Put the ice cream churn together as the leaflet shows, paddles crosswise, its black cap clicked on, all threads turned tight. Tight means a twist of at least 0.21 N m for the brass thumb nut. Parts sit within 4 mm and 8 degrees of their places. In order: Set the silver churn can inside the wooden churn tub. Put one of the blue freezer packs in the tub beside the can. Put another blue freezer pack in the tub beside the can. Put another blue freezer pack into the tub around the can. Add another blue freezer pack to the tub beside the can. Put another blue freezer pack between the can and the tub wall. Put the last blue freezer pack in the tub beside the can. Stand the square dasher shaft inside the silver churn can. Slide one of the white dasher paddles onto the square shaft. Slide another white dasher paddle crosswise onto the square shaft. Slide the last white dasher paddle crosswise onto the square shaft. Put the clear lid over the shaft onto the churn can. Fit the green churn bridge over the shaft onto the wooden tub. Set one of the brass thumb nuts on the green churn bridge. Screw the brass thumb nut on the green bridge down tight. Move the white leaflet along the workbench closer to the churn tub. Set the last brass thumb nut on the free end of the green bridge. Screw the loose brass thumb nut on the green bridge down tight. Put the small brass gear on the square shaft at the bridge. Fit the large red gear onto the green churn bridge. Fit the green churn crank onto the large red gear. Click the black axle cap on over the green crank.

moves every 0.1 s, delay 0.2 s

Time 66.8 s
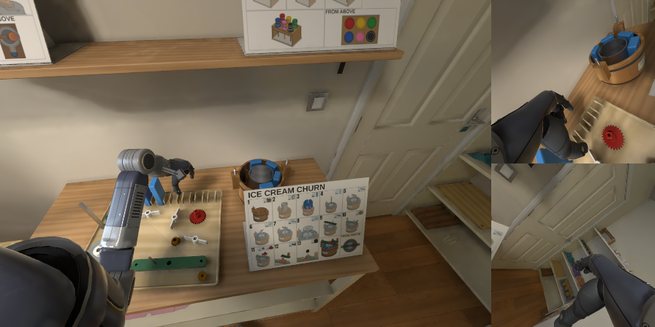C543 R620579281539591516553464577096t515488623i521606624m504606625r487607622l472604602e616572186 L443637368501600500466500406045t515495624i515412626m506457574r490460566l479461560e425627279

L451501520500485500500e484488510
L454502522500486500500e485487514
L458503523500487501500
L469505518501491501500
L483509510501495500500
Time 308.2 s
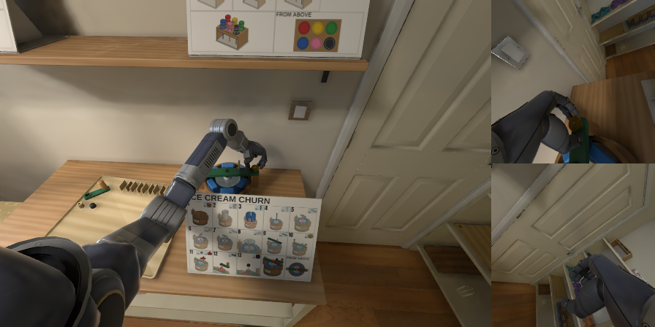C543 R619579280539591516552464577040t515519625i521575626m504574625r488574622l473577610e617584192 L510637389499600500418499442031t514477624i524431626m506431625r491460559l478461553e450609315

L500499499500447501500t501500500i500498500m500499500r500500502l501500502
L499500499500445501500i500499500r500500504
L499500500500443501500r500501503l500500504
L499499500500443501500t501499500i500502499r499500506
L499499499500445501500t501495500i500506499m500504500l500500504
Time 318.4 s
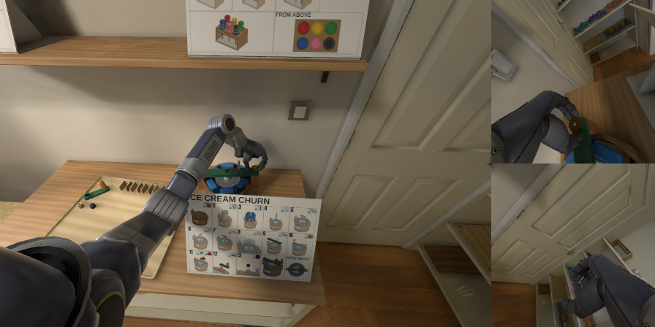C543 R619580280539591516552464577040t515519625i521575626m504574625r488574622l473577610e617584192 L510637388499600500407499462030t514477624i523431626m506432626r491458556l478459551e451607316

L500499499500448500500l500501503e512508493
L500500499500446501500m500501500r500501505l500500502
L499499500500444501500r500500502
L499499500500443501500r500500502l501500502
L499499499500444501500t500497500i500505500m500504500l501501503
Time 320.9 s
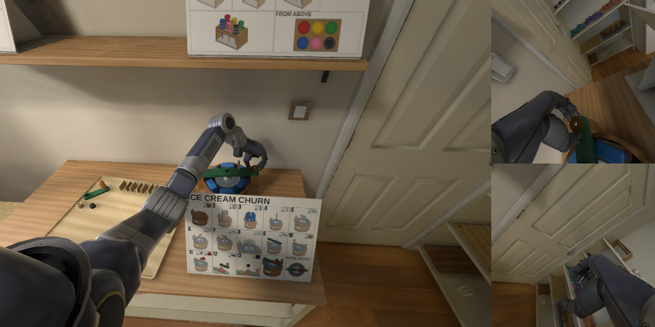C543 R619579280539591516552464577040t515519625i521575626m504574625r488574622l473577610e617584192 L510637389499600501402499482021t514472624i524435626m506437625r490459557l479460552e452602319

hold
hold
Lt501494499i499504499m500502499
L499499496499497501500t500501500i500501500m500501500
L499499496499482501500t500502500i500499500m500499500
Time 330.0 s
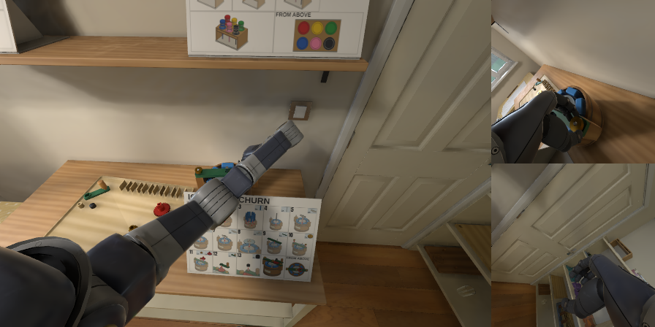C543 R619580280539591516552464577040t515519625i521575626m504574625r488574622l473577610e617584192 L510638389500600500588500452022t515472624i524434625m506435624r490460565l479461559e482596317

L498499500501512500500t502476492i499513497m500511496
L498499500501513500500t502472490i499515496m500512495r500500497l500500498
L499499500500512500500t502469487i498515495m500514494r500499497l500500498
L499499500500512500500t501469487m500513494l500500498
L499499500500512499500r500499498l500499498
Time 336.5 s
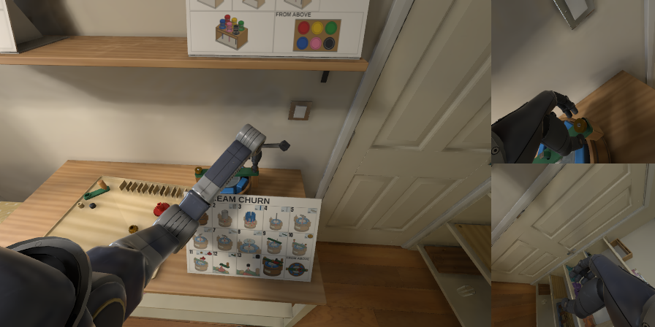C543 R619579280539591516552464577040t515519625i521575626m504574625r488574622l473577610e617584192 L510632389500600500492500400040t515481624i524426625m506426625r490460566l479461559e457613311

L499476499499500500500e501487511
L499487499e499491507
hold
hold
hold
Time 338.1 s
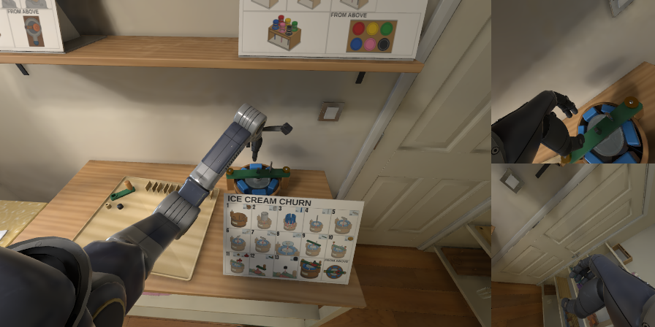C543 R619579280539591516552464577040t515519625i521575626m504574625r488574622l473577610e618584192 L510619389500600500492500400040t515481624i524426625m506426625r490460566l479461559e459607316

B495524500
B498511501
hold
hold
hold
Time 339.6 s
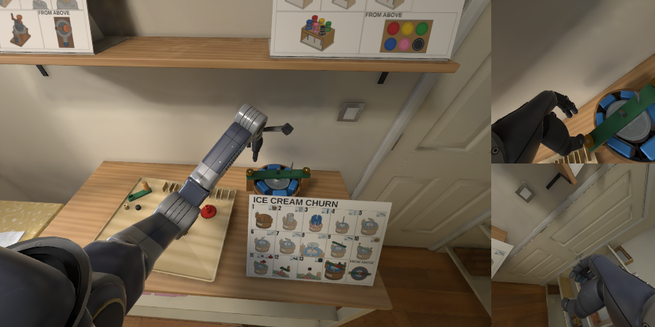C543 R619580280538591516553464577040t515519625i521575626m504574625r488574622l473577610e616584192 L509619388499600500491500400040t515481624i524426625m506426625r490460566l479461559e457607316

L462524476500505500500
L461526474500506500500i500499500
L461527474500506500500
L461527475499506500500
L460526475499506500500
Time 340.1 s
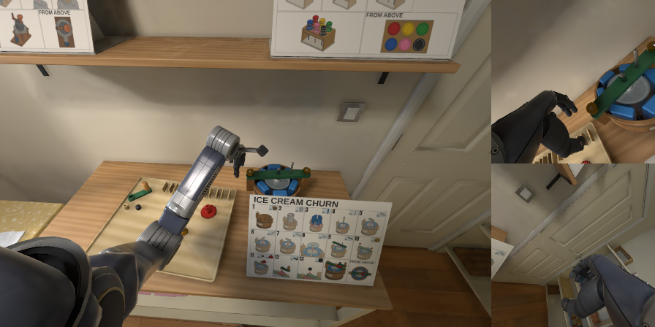C543 R619579280539591516552464577040t515519625i521575626m504574625r488574622l473577610e617584192 L492630377499600500483500401047t515484624i524422625m506422625r490460566l479461559e446621301

L460526475500505500500
L460527475500505500500
L461527475500506500500
L461527475500506500500
L460527474499505500500
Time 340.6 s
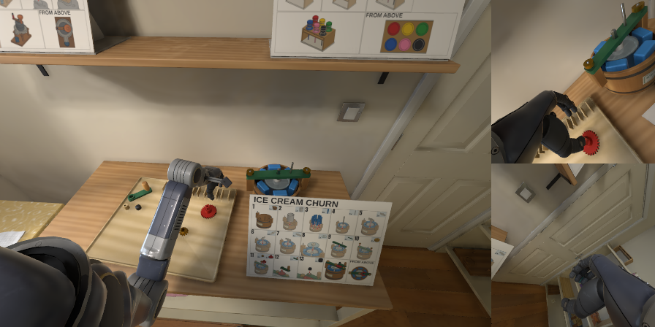C543 R619579280539591516552464577040t515519625i521575626m504574625r488574622l473577610e617584193 L471645364500600500473500404048t515485624i524422625m506422625r490460566l479461559e442633275

L461527474499506501500
L461527475500506501500
L463527477500505500500
L467526479500505500500
L478522486
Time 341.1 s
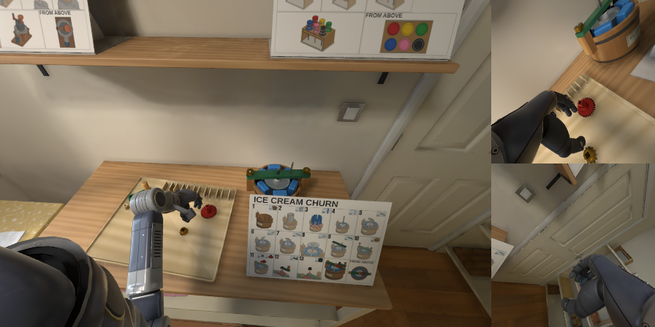C543 R619579280539591516552464577040t515519625i521575626m504574625r488574622l473577610e617584193 L449660350500600500462500407048t515485624i524422625m506422625r490460566l479461559e451636257

L489517493
L496509497499501501500
hold
L500500499500500500500
hold
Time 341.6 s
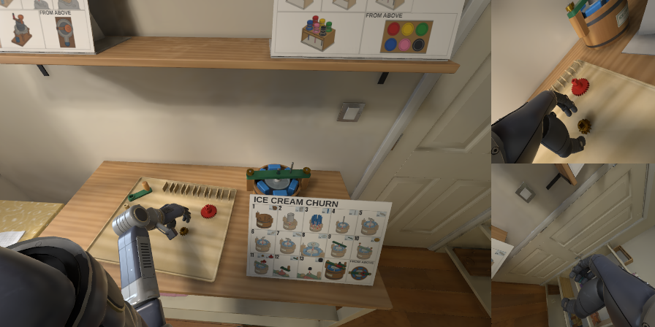C543 R619579280539591516552464577040t515519625i521575626m504574625r488574622l473577610e617584193 L439671344500600500458500409048t515485624i524422625m506422625r490460566l479461559e455636253

L499500499
L499505501
L500512502501500499500
L501515502
L500516501
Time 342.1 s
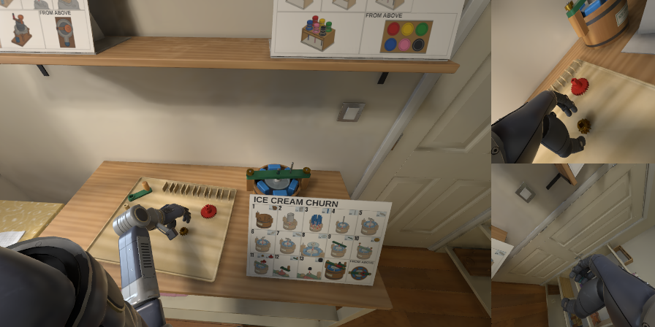C543 R619579280539591516552464577040t515519625i521575626m504574625r488574622l473577610e617584193 L439672344500600500458499409048t515485624i524422625m506422625r490460566l479461559e455636253

L500515499
L500513498t500496500i500504500m500504500
L500507499t500495500i500505500
L499502500i500505500m500504500
Lt500496500i500505500m500504500
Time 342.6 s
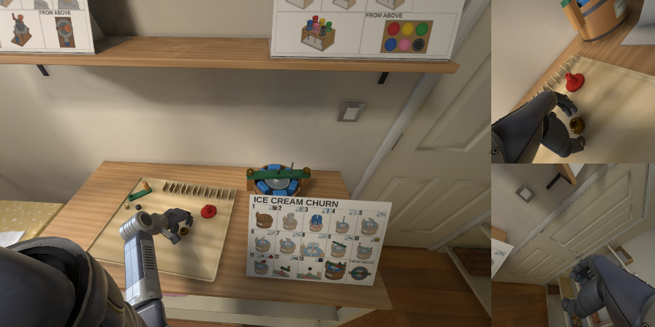C543 R619579280539591516552464577040t515519625i521575626m504574625r488574622l473577610e617584193 L440680345500600500458500409046t515484624i524422625m506423625r490460566l479461559e456636252

Li500505500m500504500
Lt500497500i500505500m500504500
Lt500497500i500505500m500504500
Lt500497500i500505500m500504500
Lt500496500i500506500m500504500
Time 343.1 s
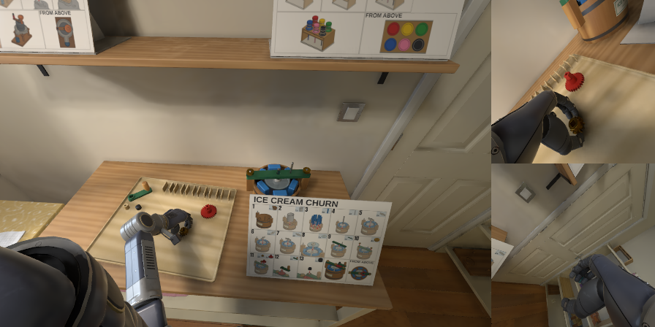C543 R619580280539591516552464577040t515519625i521575626m504574625r488574622l473577610e617584193 L440681345500600500458501409034t515479624i524430625m506430625r490460566l479461559e456636253

Lt500501500i500501499m500504500
Lt500498500i499503499m500501500
Lt500490499i499505499m500503499r500500498l500500498
Lt501484496i499508498m500505497r500500497l501500497
Lt501482496i499509498m500507498r500500497
Lt502482495i499510497m500508497r500500497l501499497
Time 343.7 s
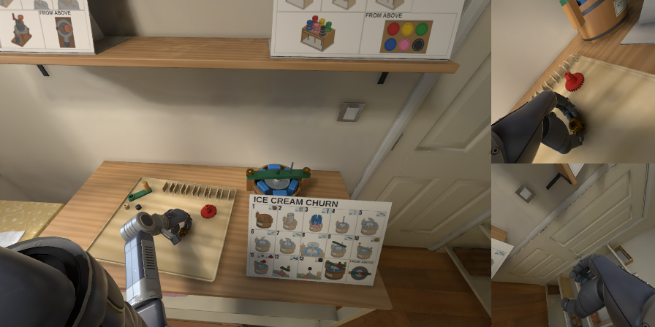C543 R619580280539591516552464577040t515519625i521575626m504574625r488574622l473577610e617584193 L440681345500600500458500409028t515477624i524434626m506434625r490460565l478461558e456636253

Lr500500497
Lm500509497r500500497l500500498
Li498509498r500500497l500500498
hold
L500499499t501483496r500499497l500499498
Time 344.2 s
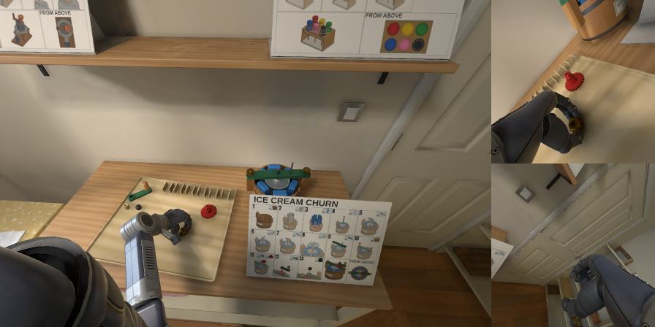C543 R619579280539591516552464577040t515519625i521575626m504574625r488574622l473577610e617584193 L440681345500600500458500409025t515475624i525436625m506434625r490460560l479461554e456636253

L500492499
L502484500
L513476503500499500500r499499499l500499499
L527471506500498500500
L537471508500498500500
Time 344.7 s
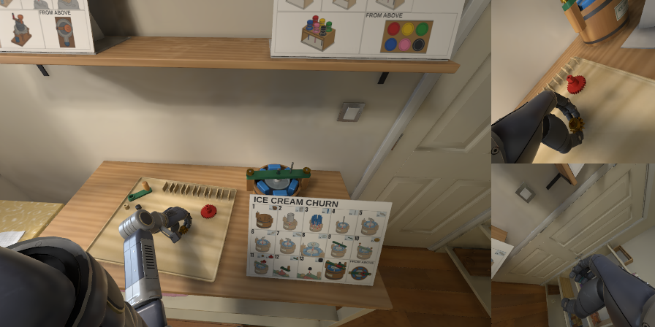C543 R619579280539591516552464577040t515519625i521575626m504574625r488574622l473577610e617584193 L441676345500600500458500409025t515475624i524436626m506434625r491459557l479460552e456636252

L543474509500497500500r500498499
L545476510500497500500
L545476510500497500500
L545476510500497499500
L545476510500497499500e482498528
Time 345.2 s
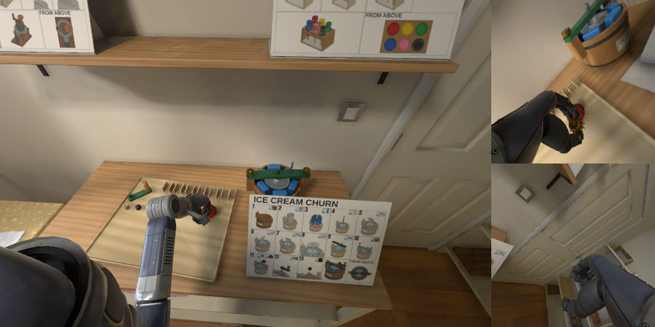C543 R619580280539591516552464577040t515519625i521575626m504574625r488574622l473577610e617584193 L463662350500600500463500407025t515475624i524436626m506434625r490457556l478459551e453636254

L545476510500496500500
L544476510500496500500
L546476510500497499500
L545476511500497499500
L544476513500497499500
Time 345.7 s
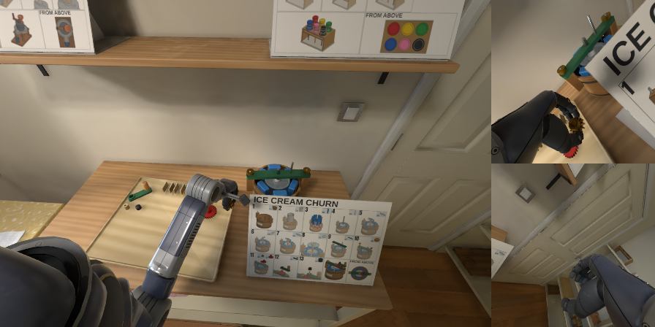C543 R619579280539591516552464577040t515519625i521575626m504574625r488574622l473577610e617584193 L489648356500600500469500405025t515475624i524436626m506434625r490457556l478459551e445634271

L542476516500497499500
L540476521500497500500
L537476526501497500500
L533476531501498499500
L530477534501498499500
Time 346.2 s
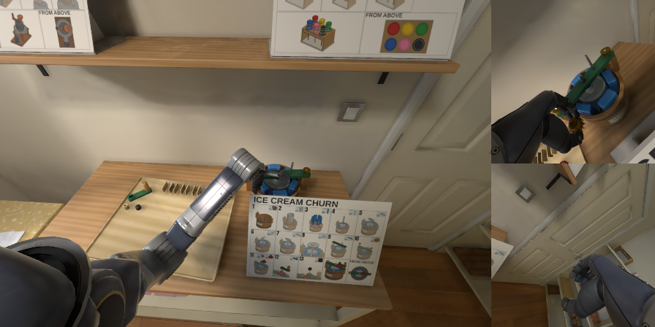C543 R619579280539591516552464577040t515519625i521575626m504574625r488574622l473577610e617584193 L513636366499600500474499403025t515475624i524436626m506434625r490457556l478459551e450624298

L527479535501498499500e523466531
L523482532
L515491523501499499500
L507500513
L501503506
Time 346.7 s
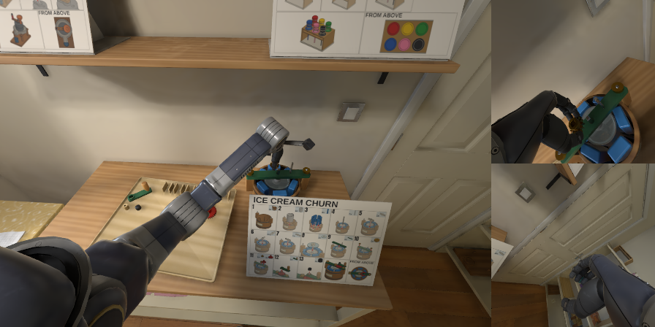C543 R619580280539591516552464577040t515519625i521575626m504574625r488574622l473577610e616584192 L529625384500600500477500403025t515475624i524436626m506434625r490457556l478459551e463607316

L499502501t502483495
hold
hold
hold
hold
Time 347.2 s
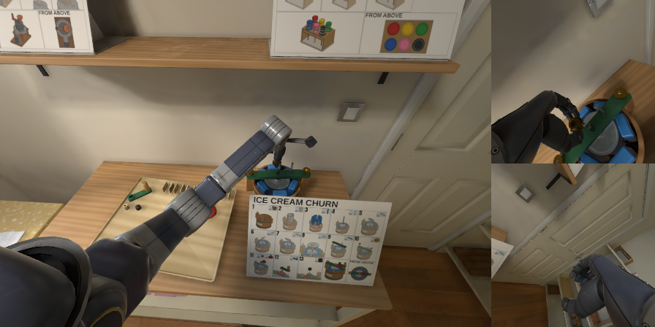C543 R619580280539591516552464577040t515519625i521575626m504574625r488574622l473577610e617584192 L531626387501600501478501402025t516475624i524436626m506434625r490457556l478459551e466604317

L501505498500501500500
L504510496499503499500
L505511496499504499500
L503508497500503499500
L501507498
L499506498
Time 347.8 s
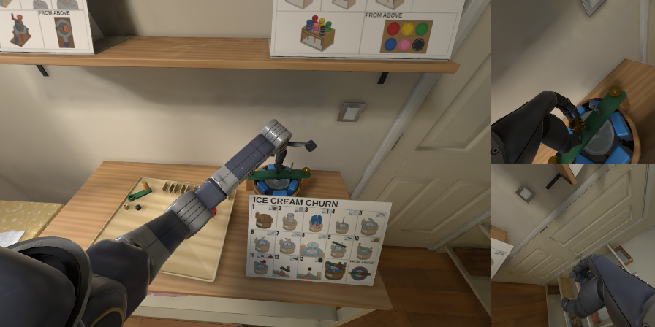C543 R619580280539591516552464577040t515519625i521575626m504574625r488574622l473577610e617584192 L533630386501600500474500403025t516475624i524436626m506434625r490457556l478459551e466606316

L499506499
L499505499
hold
hold
hold
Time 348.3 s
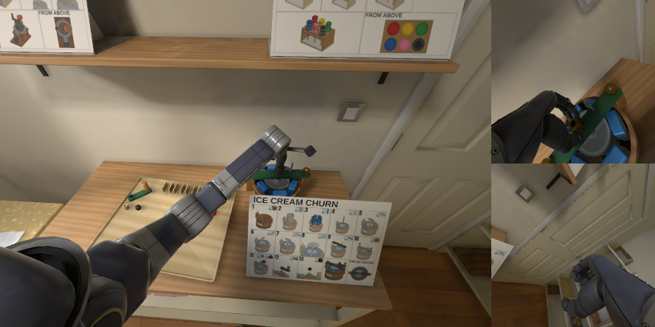C543 R619580280539591516552464577040t515519625i521575626m504574625r488574622l473577610e617584192 L533634385502600500473500404025t516475624i524436626m506434625r490457556l478459551e465607315

L498505500500498500500
L498510499500497500500
L499510499500498500500
L499507499t501487497i498507498m500506498
L499503499t500496499i499502499m500502499
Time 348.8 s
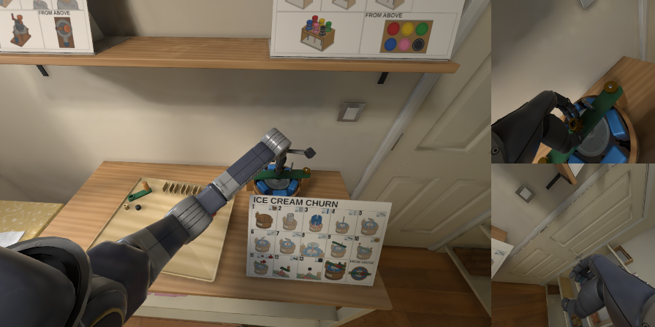C543 R619580280539591516552464577040t515519625i521575626m504574625r488574622l473577610e617584192 L533636385502600500476500403025t516475624i524436626m506434625r490457556l478459551e466608314

Lt500501500i500499500m500499500
Lt500502500i500498500m500498500
L498499499t500502500i500497500m500497500
Lt500503500i500495500m500496500
Lt500507500i500488500m500492500r500502503l500501502
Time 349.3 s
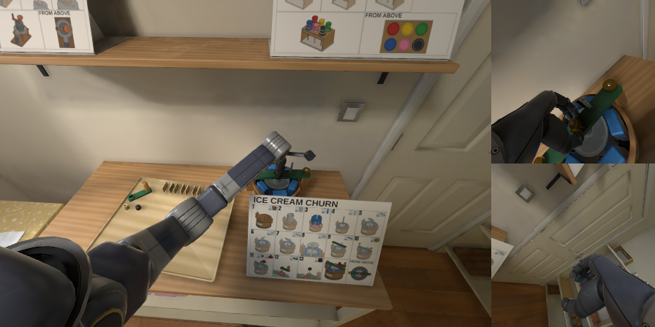C543 R619580280539591516552464577040t515519625i521575626m504574625r488574622l473577610e617584192 L533638385502600500476500403029t515477624i524435626m506432625r490457556l478459551e466609313

Lt500505500i500490500l501502505
L499499499t500502500i500495500m500496500r500502507l500501504
L499498499r500500504
L499491499r500500503l500500502
L496483499r500500502
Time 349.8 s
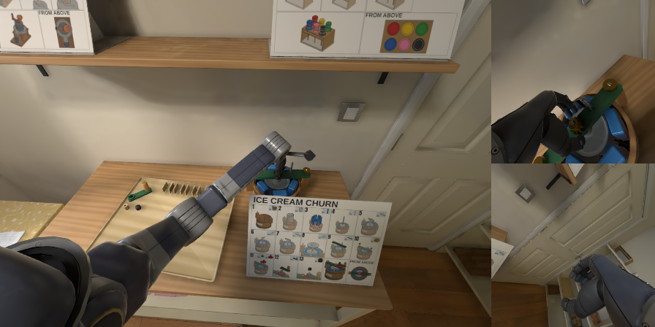C543 R619580280539591516552464577040t515519625i521575626m504574625r488574622l473577610e617584192 L533638385502600500476500403045t515483624i524423626m506424625r490459560l478460555e466609313

L482480495500498500500r500500502
L466481491500496500500r500500502l500500502
L454487488500495500500r500500502
L448494487500494500500e471516488
L446498486499494501500r500501501l501500501
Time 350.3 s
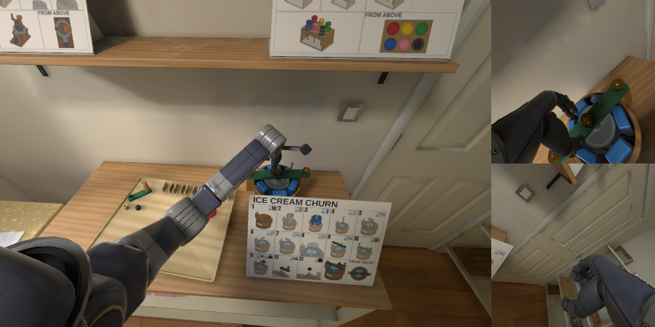C543 R619580280538591516553464577040t515519625i521575626m504574625r488574622l473577610e616584192 L526630383502600500479500402044t515483624i524424626m506424625r490459564l478460558e461610313

L447499485499495501500
L447499486500494501500
L446499486500494501500
L446499486499494501500
L447500486499494501500
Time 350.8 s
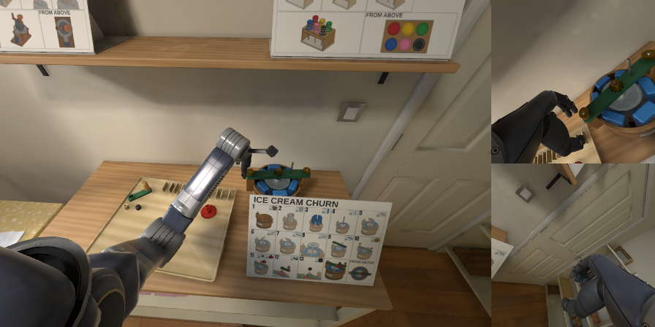C543 R619579280539591516552464577040t515519625i521575626m504574625r488574622l473577610e617584192 L498628376501600501490501400044t515483624i524424626m506424625r490460566l479460559e447620303

L447503486499495501500e483511477
L449508487499495501500e486511474
L459523489500496500500e494514468
L471538492500497500500
L484547495500498501500
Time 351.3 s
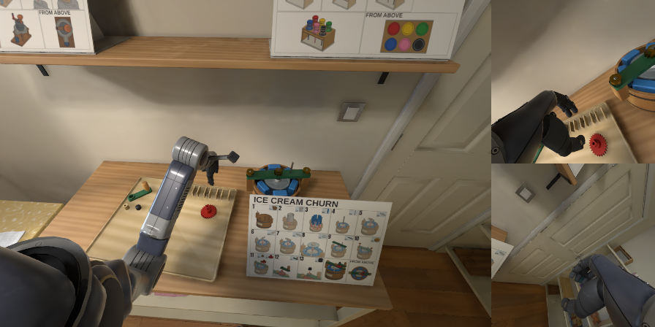C543 R619580280539591516552464577040t515519625i521575626m504574625r488574622l473577610e617584193 L469630369500600500501500400044t515483624i524424626m506424625r490460566l479460559e438627290

L494551498
L499551499
L500546499
L500535499
L499523499
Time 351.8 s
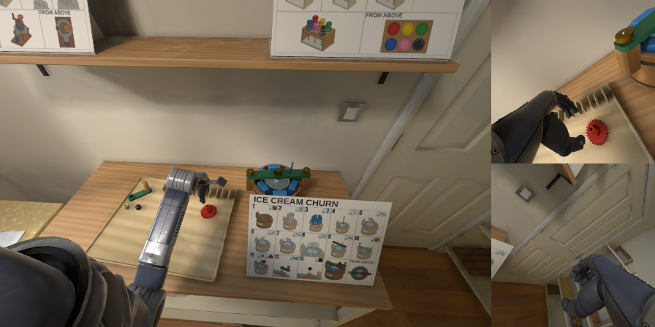C543 R619579280539591516552464577040t515519625i521575626m504574625r488574622l473577610e617584193 L461655367500600500504500400044t515483624i524424626m506424625r490460566l479460559e442634272

L499511499
hold
hold
L500506500
L500512500500500499500
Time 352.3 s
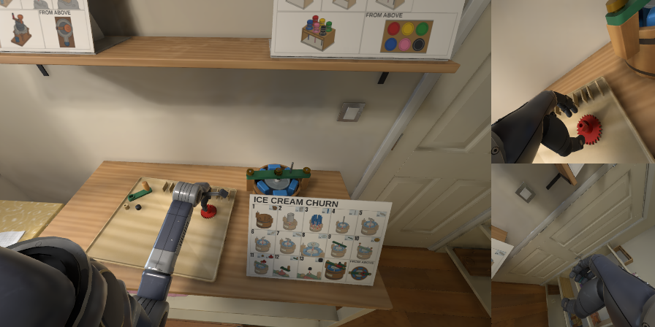C543 R619579280539591516552464577040t515519625i521575626m504574625r488574622l473577610e617584193 L461666367499600500504500400044t515483624i524424626m506424625r490460566l479460559e445635267

L500516500
L500517500
L500516499
L499513499t500496500i500505500m500504500
L499507499t500495500i500506500m500505500
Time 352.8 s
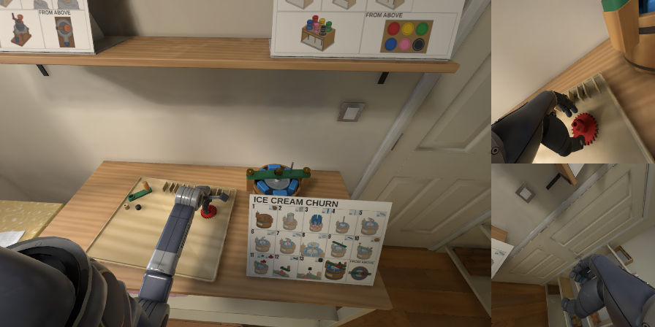C543 R619579280539591516552464577040t515519625i521575626m504574625r488574622l473577610e617584193 L461673368500600500504500400044t515483624i524424626m506424625r490460566l479460559e445635266

L499502499i500506500m500505500
Lt500496500i500506500m500505500
Li500506500m500505500
Lt500497500i500506500m500505500
Lt500497500i500506500m500505500
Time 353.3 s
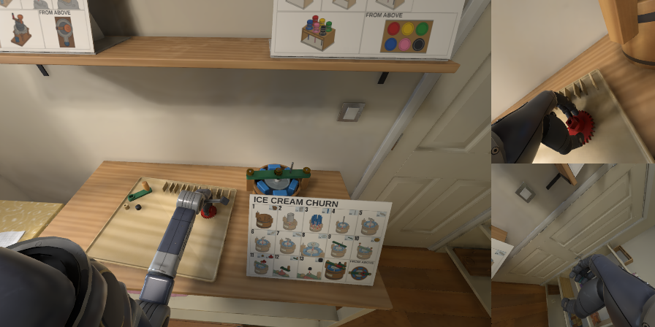C543 R619579280539591516552464577040t515519625i521575626m504574625r488574622l473577610e617584193 L461677367500600500504500400032t515478624i524431626m506430625r490460566l479460559e446635265

Lt500496500i500506500m500505500
Lt500496500i499506500m500505500
Lt499500500i499502499m500501500
Lt500493498i499504498m500502498r500500499
Lt501486496i499506497m500505497r500500497l500500497
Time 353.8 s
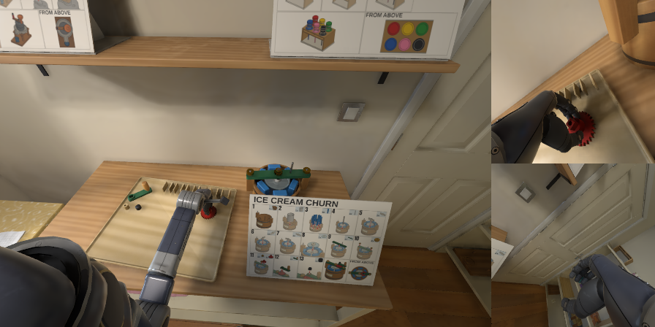C543 R619579280539591516552464577040t515519625i521575626m504574625r488574622l473577610e617584193 L461677367500600500504500400022t515475624i524439626m506437626r490460566l479460559e446635265

Lt502482495i499508497m499507497
L499498500r500500497
L499491499i498508498m500508497r500500497l501499498
L499481499m500508497r500500497l501499498
L499467499r500500497l501499498
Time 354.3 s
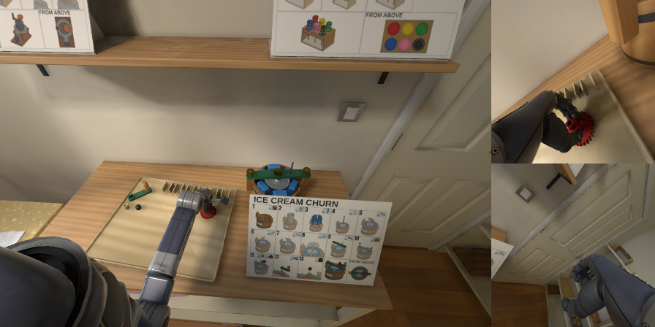C543 R619579280539591516552464577040t515519625i521575626m504574625r488574622l473577610e617584193 L461676367500600500504500400019t515472624i524440625m506437625r490460562l479460556e446635265

L500455500r500500497l500500498
L500449500e488495520
L500446500t501484496r500499498l500500498e486492525
L503446501e487490531
L511448503499502500500e488487537
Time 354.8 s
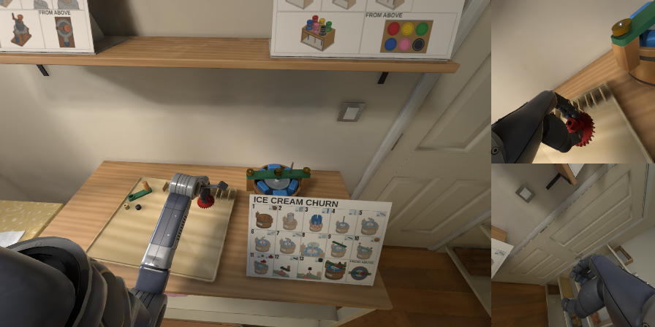C543 R619579280539591516552464577040t515519625i521575626m504574625r488574622l473577610e617584193 L461654368500600500504500400019t516473624i523440626m506437625r490460558l479460553e443634271

L523454507499505500500r499499499l500499499e491483541
L534462510500507500500e497481542
L542473513500508500500
L548481515500509500500t500485495r500499499
L550485515500510499500
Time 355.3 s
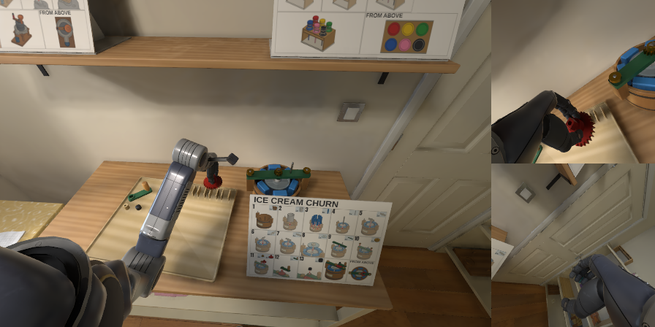C543 R619579280539591516552464577040t515519625i521575626m504574625r488574622l473577610e617584193 L474630371500600500496500400019t516472624i523440626m506437625r490459557l478458551e438626291

L550487515500510499500
L549487515500510500500
L549487515501510500500
L550487516501510499500
L549487515500510499500
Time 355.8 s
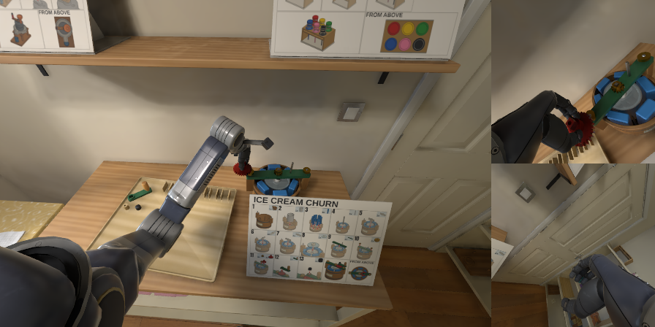C543 R619579280539591516552464577040t515519625i521575626m504574625r488574622l473577610e617584192 L502622380499600499477499403019t515472624i523440626m506437625r490458556l478458551e447615309

L549486515500510499500e527471520
L549487516501510499500e528469518
L547488515501510499500
L542491513501509499500
L529497509501506499500
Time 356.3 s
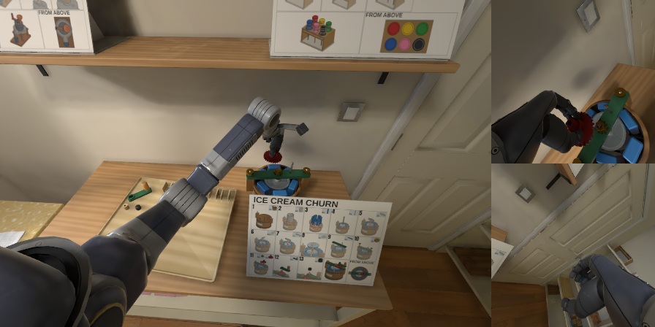C543 R619580280539591516552464577040t515519625i521575626m504574625r488574622l473577610e617584192 L530615389500600499459499409019t515472624i523440626m506437625r490458556l478458551e462599321

L516503505501503500500
L505504503
L499502501501501499500
hold
hold
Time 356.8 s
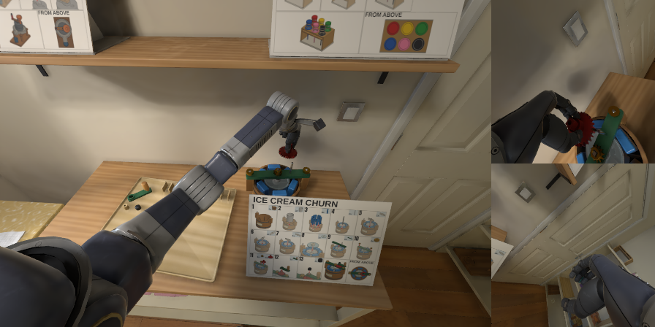C543 R619580280539591516553464577040t515519625i521575626m504574625r488574622l473577610e616584192 L542615393500600499452499413019t515472624i523440626m506437625r490458556l478458551e473590323

hold
L502502492501502499500
L505504485501504498500
L506506482501504498500
L505507482500504498500
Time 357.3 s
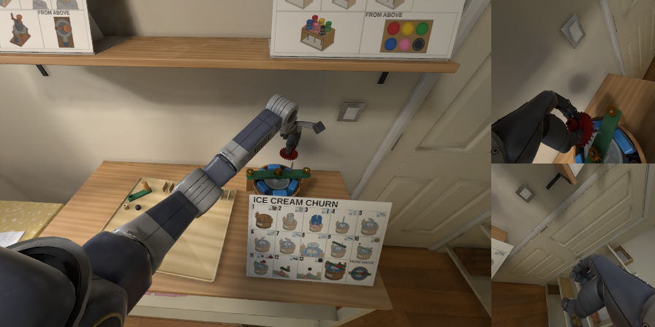C543 R619580280539591516552464577040t515519625i521575626m504574625r488574622l473577610e616584192 L543616391501600500449501414019t515472624i523440626m506437625r490458556l478458551e472592322

L503507488500503499500
L501507495
L500507498
L499506499
L498503499
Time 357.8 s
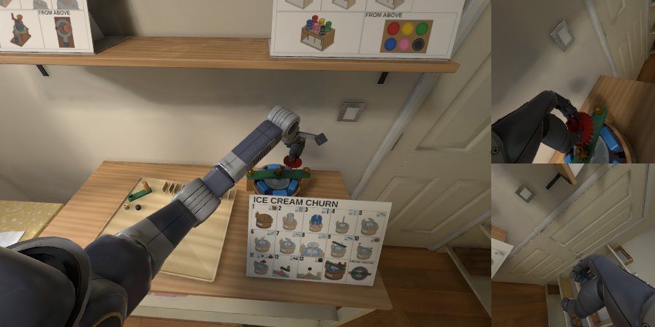C543 R619579280539591516552464577040t515519625i521575626m504574625r488574622l473577610e617584192 L546620385503600501445502417019t515472624i523440626m506437625r490458556l478458551e471598320

hold
L498499499t499485496i499508497r500499499
hold
L498500499
L498505499
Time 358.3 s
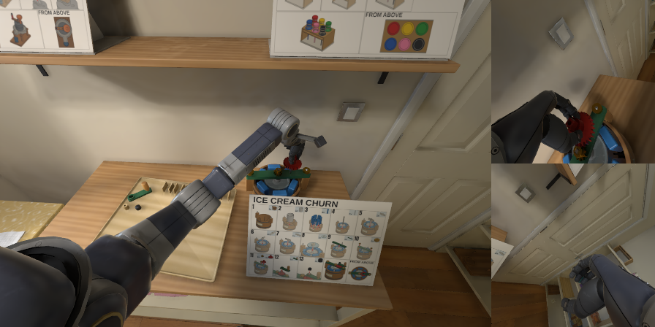C543 R619579280539591516552464577040t515519625i521575626m504574625r488574622l473577610e617584192 L546622385503600501445502417019t514472624i524440625m506437625r490457556l478458551e471599319

L498512499
L498517499t502484496
L498519499
L498515499
L498509499
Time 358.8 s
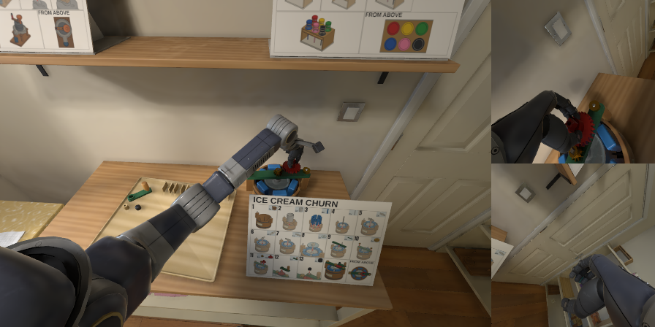C543 R619580280539591516552464577040t515519625i521575626m504574625r488574622l473577610e616584192 L546628385503600501445502417019t514473624i524441625m506437625r490457556l478458551e470601318

L498506499
L498505499
hold
L498500499
hold
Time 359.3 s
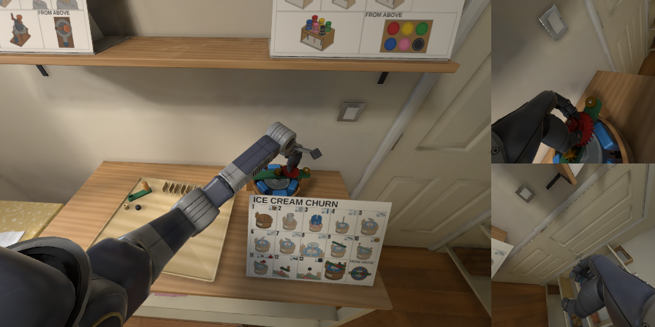C543 R619580280539591516552464577040t515519625i521575626m504574625r488574622l473577610e616584192 L546633385503600501445502417019t514472624i524440625m506437625r490457556l478458551e470603316

hold
L498502499500499500500
L499505499500498500500t501489497i499506498m500506497
L499504499500498500500t500496499i500502499m500502499
L498500499t500501500i500499500m500499500
L498499499t500502500i500498500m500498500
Lt500503500i500497500m500497500
